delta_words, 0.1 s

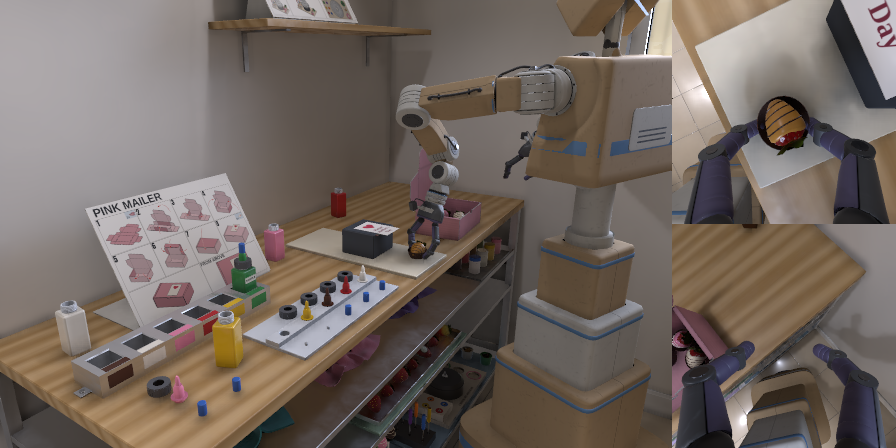R 646 423 1836, -24 87 44, 96 14 24, 67, tips 0 -42 146, 0 41 147. L 237 552 1430, -30 93 -20, -54 1 84, 44, tips 0 30 146, 0 -30 146. Base. Camera 578, 0 31 95, 100 1 0

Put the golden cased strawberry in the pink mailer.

R right 0 tipaway 0 open 1t500499500i500500500 L right 1 up 13 away 1 close 15t500496499i500506498 B500500500
